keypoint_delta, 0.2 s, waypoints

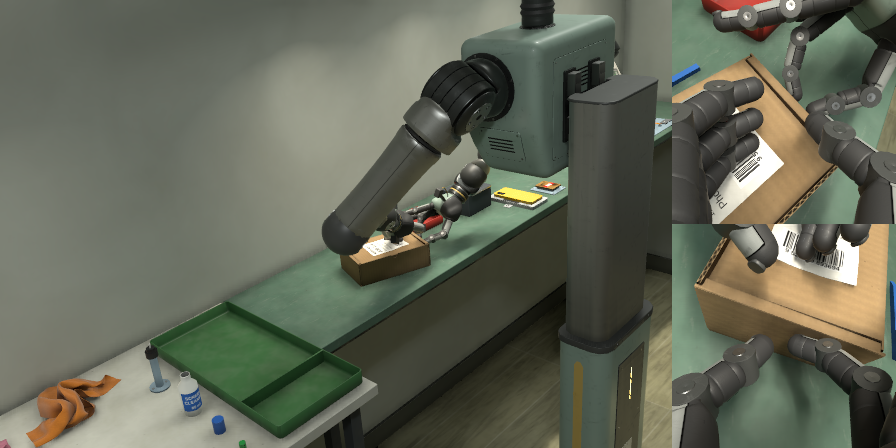R 152 888 1874, -71 60 -37, -63 -30 72, 9, tips 0 -17 145, 23 97 134, 0 10 145, -23 103 129. L 109 844 1833, 32 56 77, 94 -6 -35, 29, tips 0 24 145, 23 -22 146, 0 -22 146, -23 -25 148. Base. Camera 1798, -5 40 92, 99 11 0

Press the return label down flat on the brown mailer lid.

R497499500509505490493497508t500500500i500504497m500513505r500500500 L502505502509497497501500501t500500500i500500500m500500500r500515496 B500500500
